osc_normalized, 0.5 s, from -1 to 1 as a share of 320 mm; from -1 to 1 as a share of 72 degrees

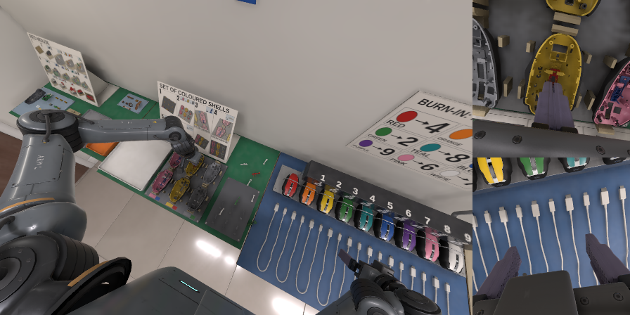R 296 -403 147, 34 0 -94, 0 -100 0, 94. L 406 347 40, 4 0 -100, 0 100 0, 1. Base. Head 25 66. Camera 214 25 794, 37 17 -91, 42 -91 0

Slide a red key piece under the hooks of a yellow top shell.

[0.000, 0.000, 0.000, 0.000, 0.000, 0.000, -1.00, -0.015, 0.001, -0.010, 0.001, 0.026, 0.000, 1.00, 0.000, 0.000, 0.000, 0.000, 0.000]
